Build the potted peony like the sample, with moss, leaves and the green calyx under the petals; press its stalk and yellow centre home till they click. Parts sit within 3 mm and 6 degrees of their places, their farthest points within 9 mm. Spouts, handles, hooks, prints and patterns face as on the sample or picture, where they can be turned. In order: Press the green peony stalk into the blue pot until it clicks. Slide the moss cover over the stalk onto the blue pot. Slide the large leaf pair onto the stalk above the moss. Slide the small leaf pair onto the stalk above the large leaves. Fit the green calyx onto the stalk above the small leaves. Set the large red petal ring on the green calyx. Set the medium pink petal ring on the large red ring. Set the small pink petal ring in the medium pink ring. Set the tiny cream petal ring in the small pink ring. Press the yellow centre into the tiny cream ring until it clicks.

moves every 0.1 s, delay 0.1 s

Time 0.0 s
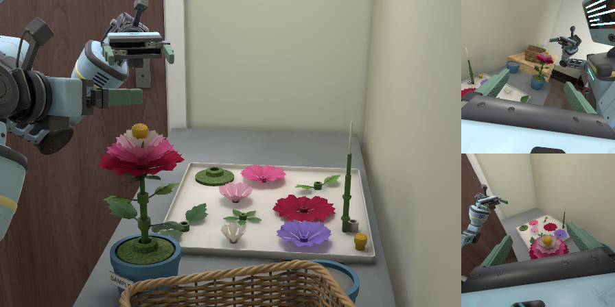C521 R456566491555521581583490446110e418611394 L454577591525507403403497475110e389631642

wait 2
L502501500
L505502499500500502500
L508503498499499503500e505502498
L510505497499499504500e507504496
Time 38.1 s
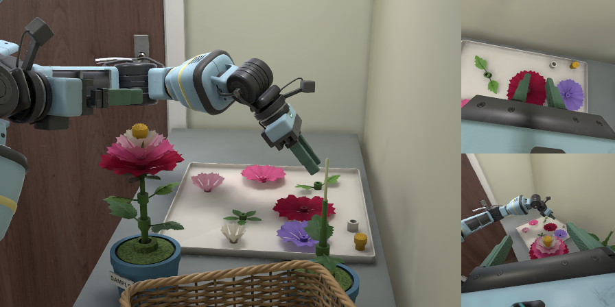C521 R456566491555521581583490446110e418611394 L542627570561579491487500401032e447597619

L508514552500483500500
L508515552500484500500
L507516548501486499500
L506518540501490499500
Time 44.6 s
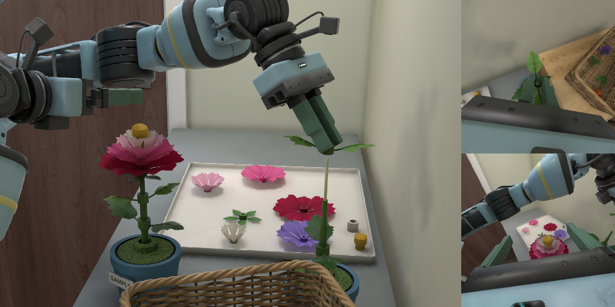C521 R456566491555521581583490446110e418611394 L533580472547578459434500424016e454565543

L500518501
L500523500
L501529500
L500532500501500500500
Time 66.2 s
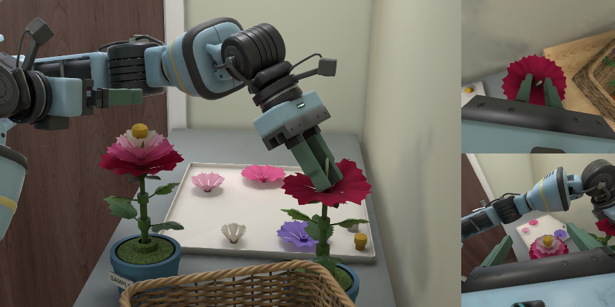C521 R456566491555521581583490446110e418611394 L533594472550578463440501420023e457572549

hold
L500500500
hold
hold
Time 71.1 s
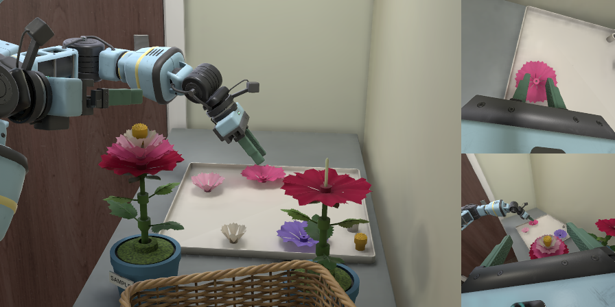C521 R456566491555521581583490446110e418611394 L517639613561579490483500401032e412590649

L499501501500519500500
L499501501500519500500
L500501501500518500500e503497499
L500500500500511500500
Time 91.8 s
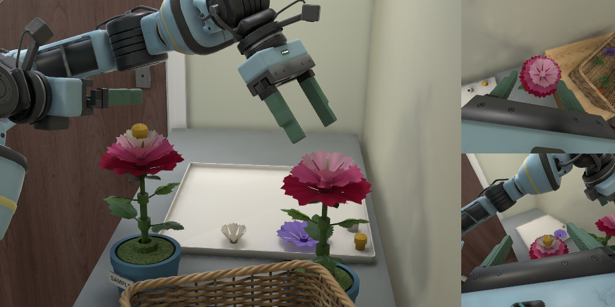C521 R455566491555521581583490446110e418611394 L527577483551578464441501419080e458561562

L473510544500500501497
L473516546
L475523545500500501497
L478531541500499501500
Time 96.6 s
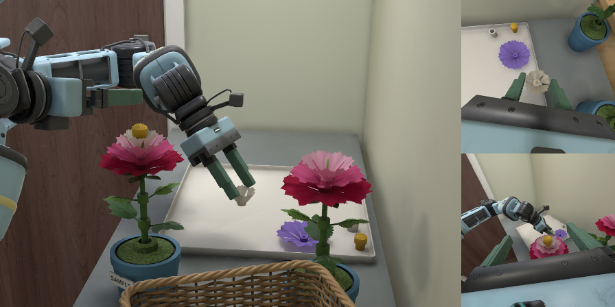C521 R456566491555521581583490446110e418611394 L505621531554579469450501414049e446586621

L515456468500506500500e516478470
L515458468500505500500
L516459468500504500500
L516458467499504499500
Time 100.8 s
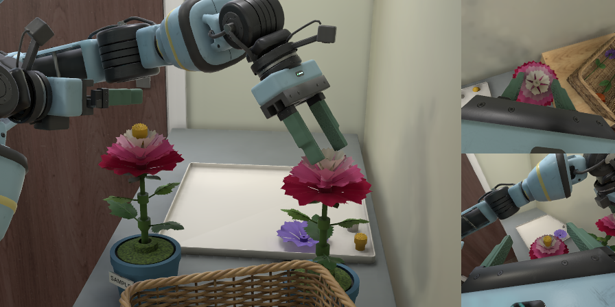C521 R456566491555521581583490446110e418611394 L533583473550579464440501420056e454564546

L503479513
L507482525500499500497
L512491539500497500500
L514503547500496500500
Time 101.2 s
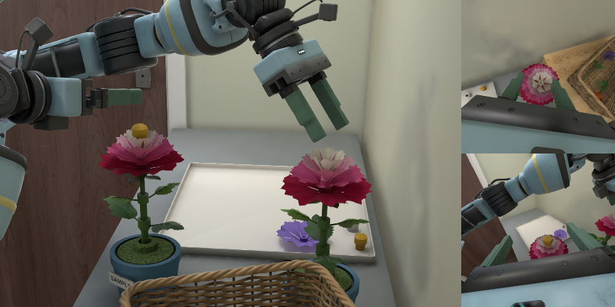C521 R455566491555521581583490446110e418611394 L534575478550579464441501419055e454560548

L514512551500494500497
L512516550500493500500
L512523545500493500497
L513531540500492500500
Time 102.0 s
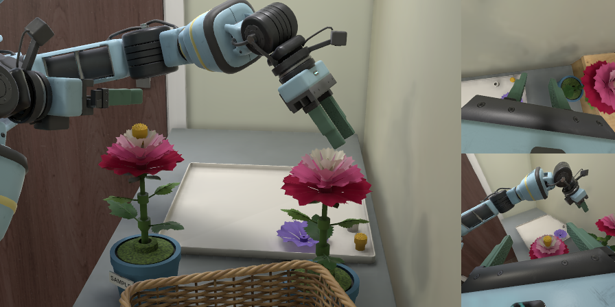C521 R456566491555521581583490446110e418611394 L546594514557578474458501409044e460572580

L513546522500492499497
L513547522500492500500
L513547520500493500497
L513546520500494499500
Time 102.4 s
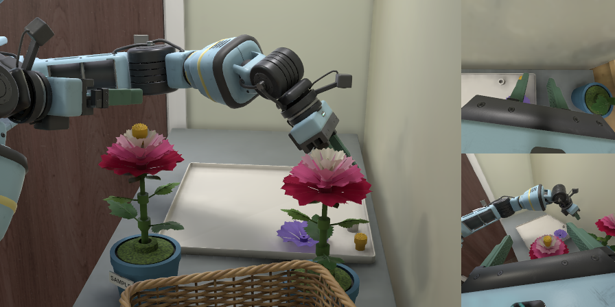C521 R456566491555521581583490446110e418611394 L552614524560578482470501405038e461581585

L512543518500495499500e500517501
L509538514500496500500
L505529508
L502521504500499500500
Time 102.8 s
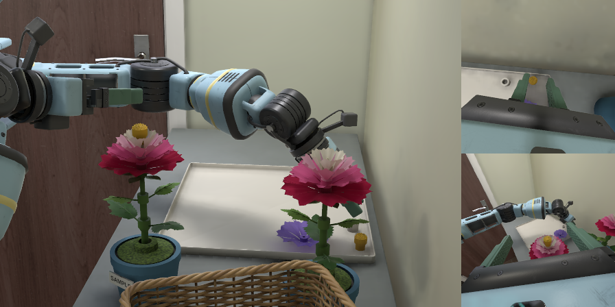C521 R456566491555521581583490446110e418611394 L557633532562577486478501403035e461589586

L501509501
L500503500
hold
hold
L504507499
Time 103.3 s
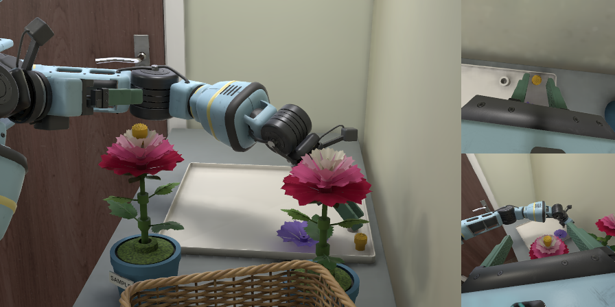C521 R456566491555521581583490446110e418611394 L558639533562577487478501402035e461592585

L508514499
L507518499
L503516499
L501510499
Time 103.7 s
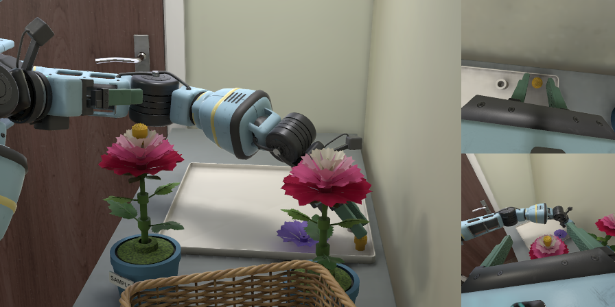C521 R456566491555521581583490446110e418611394 L560644532562577487478501402035e461595581

hold
hold
L500500500500500500483
hold
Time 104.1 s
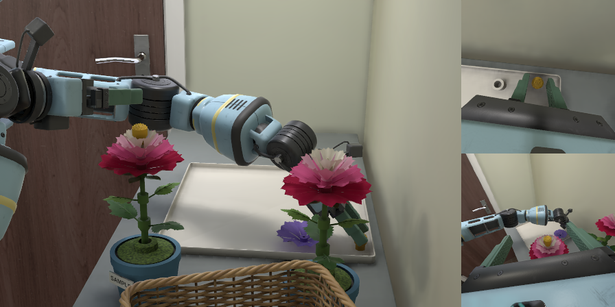C521 R456566491555521581583490446110e418611394 L560646532562577487478501402035e461596580

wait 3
L500500500500500500495
hold
hold
L500492500
L499482499
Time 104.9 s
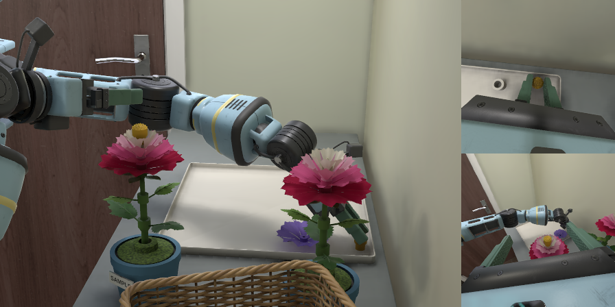C521 R456566491555521581583490446110e418611394 L560646532562577487478501402022e461596580

L498469496
L497459492500502500500
L494453486500504500500
L491453481500505500500
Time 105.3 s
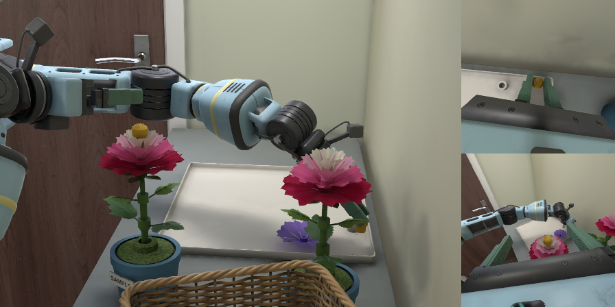C521 R456566491555521581583490446110e418611394 L559634530562577486477501403022e461590582

L490453476500506500500
L489454474500507501500
L488454473500507501500
L488455473500508500500
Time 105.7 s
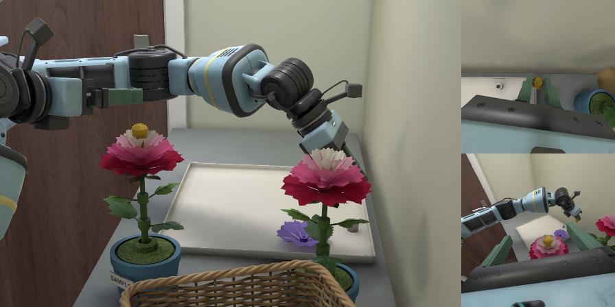C521 R456566491555521581583490446110e418611394 L555613521560577481469501405022e461581579

L488456472500508500500
L488456471500508500500
L487456469500508500500
L486459468500508500500
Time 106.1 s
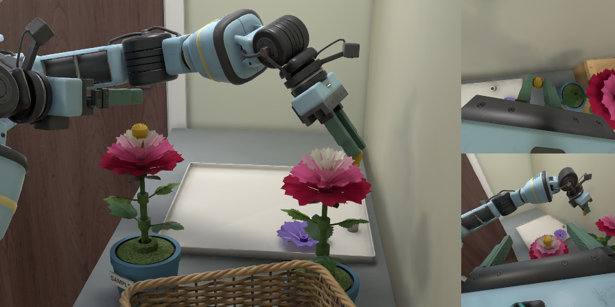C521 R456566491555521581583490446110e418611394 L550594509557578474458501409022e461571571

L485462465500508500500
L483466462499507500500
L481473458500506499500
L481481456500506499500
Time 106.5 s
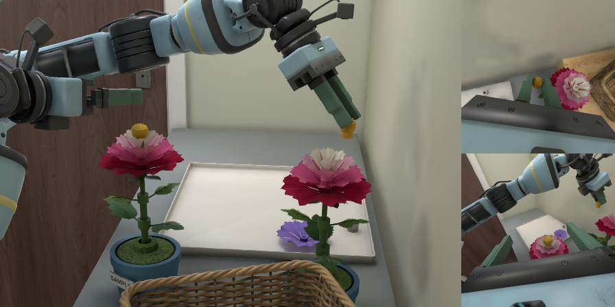C521 R456566491555521581583490446110e418611394 L543577494554578467447500415022e457562558

L482492457500505500500
L483502462500504500500
L489510474
L495514488
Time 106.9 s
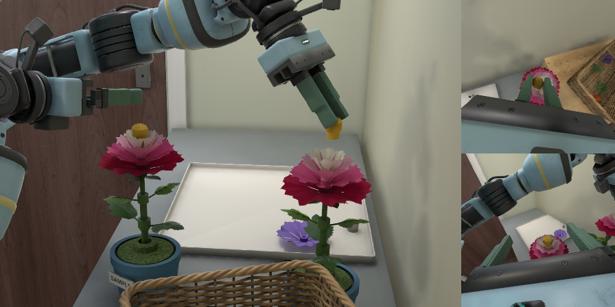C521 R455566491555521581583490446110e418611394 L534573476552577463441501419022e452558543

L499510497
hold
L500500500
hold
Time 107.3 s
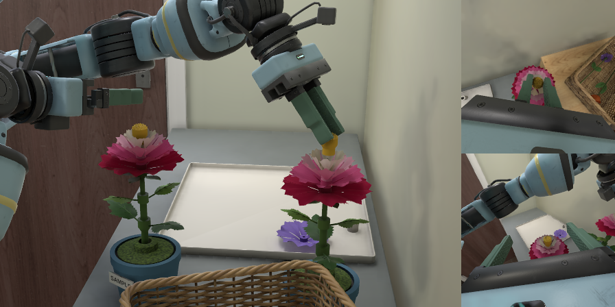C521 R456566491555521581583490446110e418611394 L533577472552577463441501420022e453561543

hold
L500502500
L500504500
L500506500
L500506500
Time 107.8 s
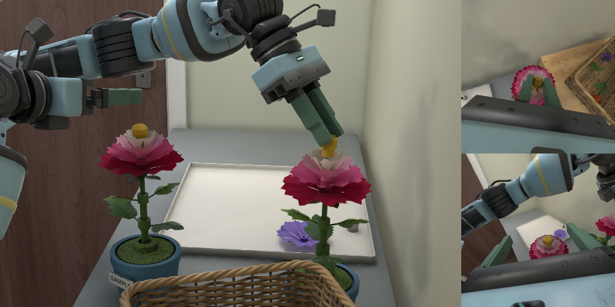C521 R456566491555521581583490446110e418611394 L533578472552577463441501420022e453561544

L500506500
L500505501
L500505500
L501506500
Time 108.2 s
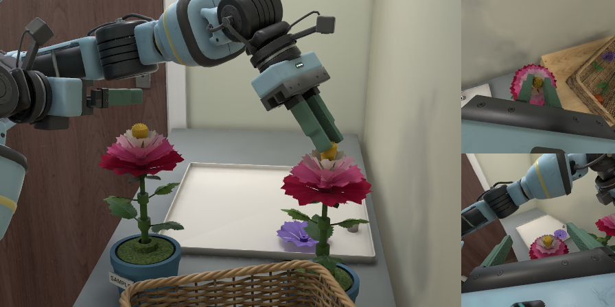C521 R455566491555521581583490446110e418611394 L533580472552577463441501420022e454563546

L500506500
L501507500
hold
L501508500
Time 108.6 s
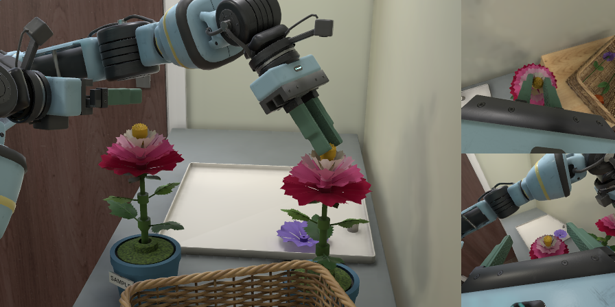C521 R455566491555521581583490446110e418611394 L533581472552577463441501420022e455563547

hold
hold
L501503500
L501500500
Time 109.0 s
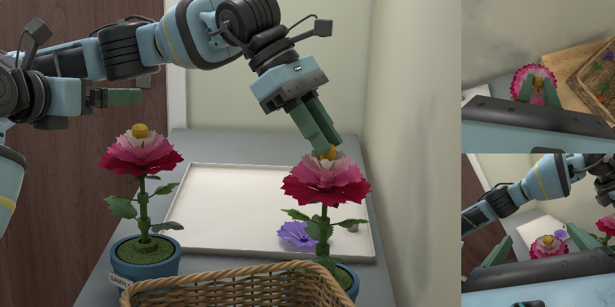C521 R455566491555521581583490446110e418611394 L533581472552576462441501420022e455563547

L500499500
hold
L500499500
hold
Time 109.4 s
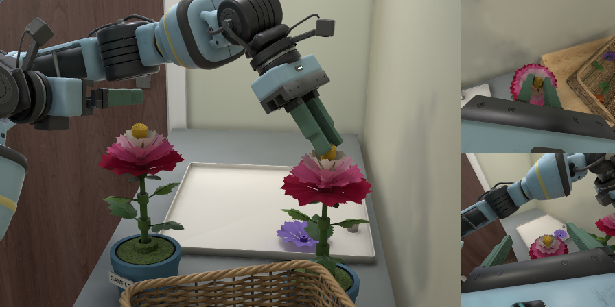C521 R456566491555521581583490446110e418611394 L533581472552577463441501420022e454563546

hold
L500499500500500500510
L500499500500500500504
hold
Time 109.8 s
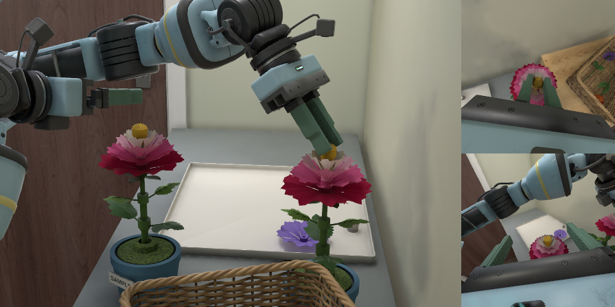C521 R456566491555521581583490446110e418611394 L533581472552577463441501419028e454563546

hold
L500499500
L499494501
L497487502500500500534
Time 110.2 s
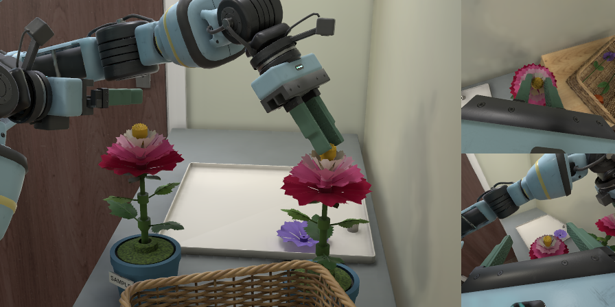C521 R456566491555521581583490446110e418611394 L533580472552577463441501419026e454563546

L491481507
L484478512
L477480518
L471486522
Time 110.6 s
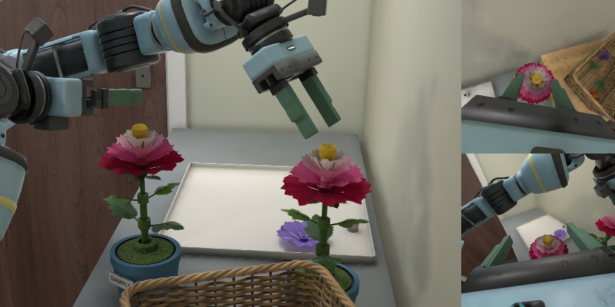C521 R456566491555521581583490446110e418611394 L529573475552577463441501419060e455559551

L470490523
L472492520
L479495515500501501500
L486497510
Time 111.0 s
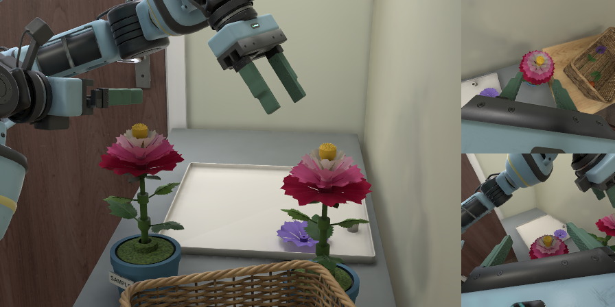C521 R456566491555521581583490446110e418611394 L517568485552577463441502419060e457557568

L493499506
hold
hold
hold
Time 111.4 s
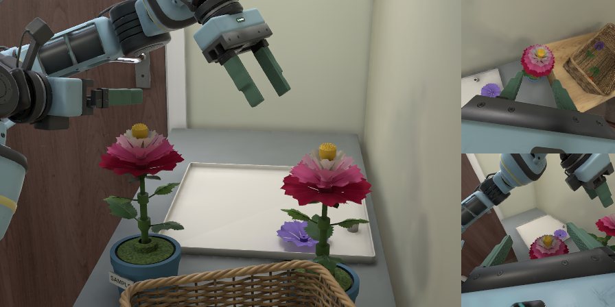C521 R456566491555521581583490446110e418611394 L513567488551577463440501420060e457557573

hold
hold
hold
hold
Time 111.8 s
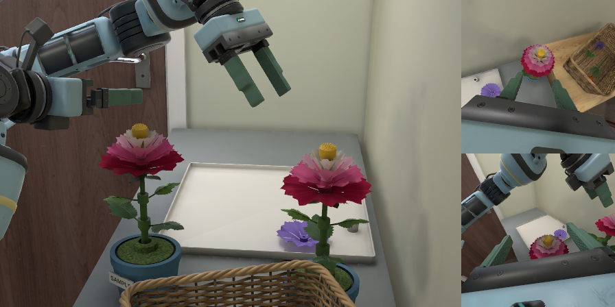C521 R456566491555521581583490446110e418611394 L513567488551577463440501420060e457557573

hold
hold
hold
hold
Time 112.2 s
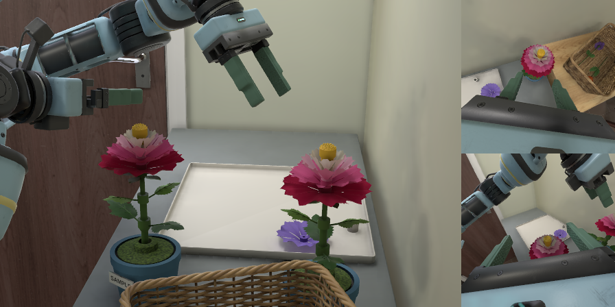C521 R456566491555521581583490446110e418611394 L513567488551578463440501420060e457557573

done
